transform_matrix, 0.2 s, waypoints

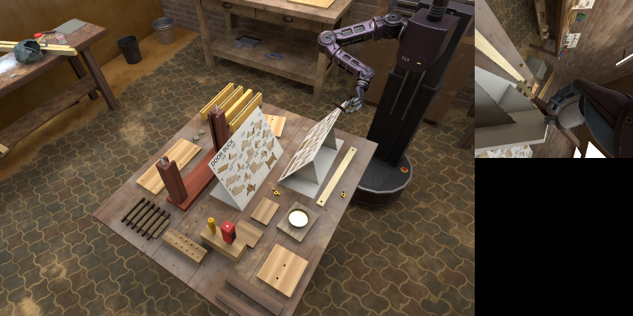R 505 -95 257, 83 -37 -42, 42 91 2, 9, tips 11 27 105, 20 48 105, 5 49 105, -9 35 47, -16 29 49. Base. Camera 1575 346 1232, -41 -49 -77, -70 71 -8
matrix: -0.372 0.416 0.830 0.505 0.193 0.909 -0.369 -0.095 -0.908 0.023 -0.418 0.257; gripper: 0.009; thumb: 0.011 0.027 0.105; index: 0.020 0.048 0.105; middle: 0.005 0.049 0.105; ring: -0.009 0.035 0.047; little: -0.016 0.029 0.049
base: 0.000 0.000 0.000

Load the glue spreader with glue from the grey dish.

matrix: -0.367 0.419 0.830 0.505 0.195 0.908 -0.372 -0.095 -0.909 0.025 -0.415 0.257; gripper: 0.000; thumb: 0.014 0.044 0.098; index: 0.018 0.040 0.102; middle: 0.004 0.041 0.102; ring: -0.009 0.036 0.047; little: -0.015 0.030 0.050
base: -0.001 -0.012 0.004
